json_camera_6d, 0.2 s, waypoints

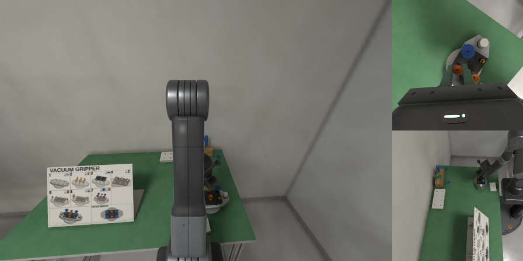R 75 321 746, 20 76 62, 65 37 -67, 24. Base. Camera 1601, 0 -87 -49
{"arm": {"position": [0.075, 0.321, 0.746], "rotation": [0.738, -0.529, 0.418, 0.646, 0.373, -0.666], "gripper": 0.024}, "base": [0.000, 0.000, 0.000]}

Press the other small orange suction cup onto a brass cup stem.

{"arm": {"position": [0.075, 0.325, 0.749], "rotation": [0.739, -0.529, 0.418, 0.645, 0.374, -0.667], "gripper": 0.000}, "base": [0.000, 0.000, 0.000]}
